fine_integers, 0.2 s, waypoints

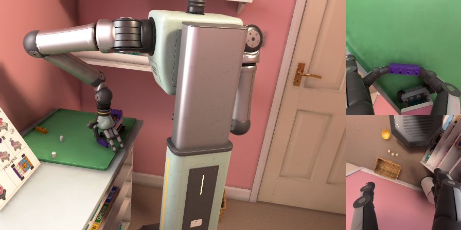R 348 -157 92, 0 0 -100, 0 100 0, 126, tips 0 -75 145, 23 74 147, 0 74 147, -23 74 147. L 290 287 21, 0 0 -100, 84 55 0, 57, tips 0 40 139, 23 -100 132, 0 -35 140, -23 -98 133. Base. Camera -959 452 716, 85 -34 -39, -33 -94 9
34809,-15696,9227,-2,-31395,12,12610,0,-7530,14509,2303,7364,14674,0,7363,14674,-2303,7363,14674,28982,28706,2089,14931,27619,-31,5737,0,4001,13948,2303,-9953,13184,0,-3505,13952,-2303,-9833,13277,0,0,0

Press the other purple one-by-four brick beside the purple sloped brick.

34807,-15701,9230,-9,-31407,-3,12610,0,-7528,14510,2303,7360,14675,0,7360,14675,-2303,7360,14675,28972,28744,2701,14926,27620,-28,4237,0,1401,13048,2303,-9353,13684,0,-205,12552,-2303,-9233,13777,12,-3,-5
